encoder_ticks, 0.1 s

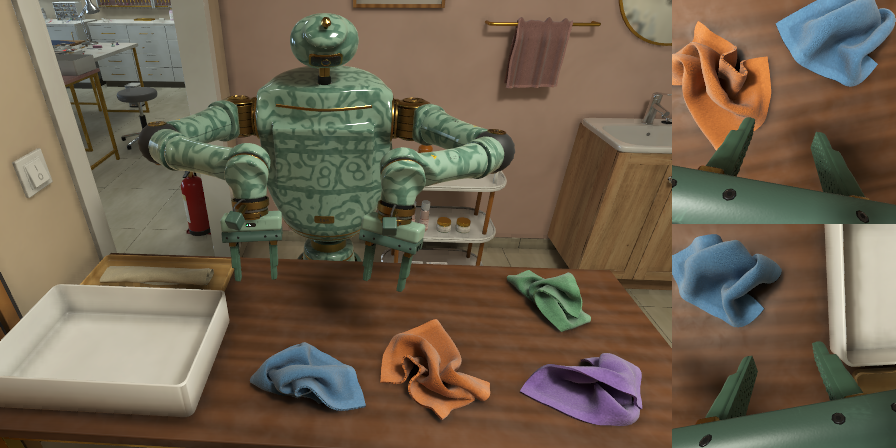R joints 104 24 -90 85 115 -101 84, 589 -98 159, 25 3 -97, 14 -99 0, 59. L joints 102 33 -86 86 116 -99 59, 594 154 160, 23 -11 -97, -42 -91 0, 60. Torso joints 296. Base. Camera 1271 100 686, -86 -5 -51, -6 100 0
3235,2321,1028,3010,3352,893,3009,59,3210,2428,1066,3032,3366,920,2721,60,296,0,0,2048

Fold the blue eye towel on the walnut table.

3235,2321,1028,3011,3352,893,3009,59,3210,2428,1066,3032,3366,920,2721,60,296,18,0,2048
